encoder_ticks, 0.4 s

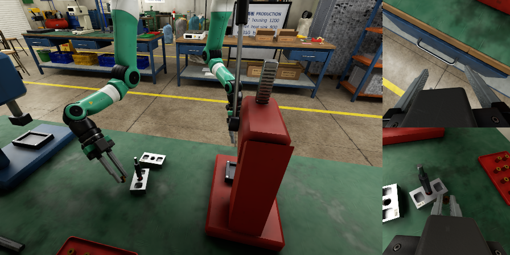R joints 52 5 79 -135 82 90, 323 -335 57, 59 38 -71, 54 -84 0, 14. L joints 0 -25 101 0 -47 0, 238 200 -5, 48 0 -88, 0 -100 0, 80. Torso joints 411. Base. Camera 778 -279 527, -76 32 -57, 38 92 0
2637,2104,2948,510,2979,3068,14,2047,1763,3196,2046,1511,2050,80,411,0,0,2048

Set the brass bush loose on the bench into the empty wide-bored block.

2627,1978,3096,502,3131,2950,0,2048,1763,3196,2048,1512,2048,80,411,0,0,2048
